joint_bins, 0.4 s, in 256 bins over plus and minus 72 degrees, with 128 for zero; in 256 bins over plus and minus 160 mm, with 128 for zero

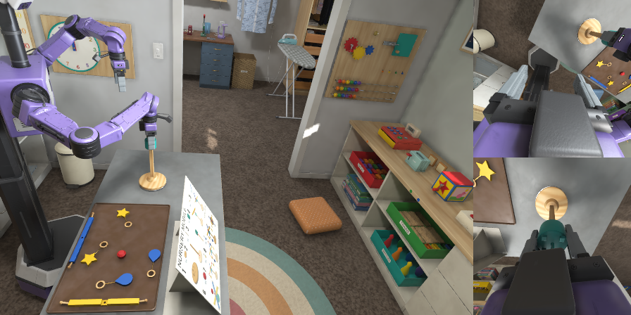R joints 67 60 115 105 -57 -121 -89, 495 -262 241, -1 0 -100, 14 99 0, 51. L joints 132 3 77 79 97 110 -144, 418 -50 452, 0 0 -100, 0 -100 0, 94. Torso joints 816. Base. Camera 230 -1433 992, 45 70 -56, 88 -47 12

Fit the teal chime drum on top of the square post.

127 128 128 128 126 130 127 112 128 128 128 128 128 128 128 255 128 128 128 128
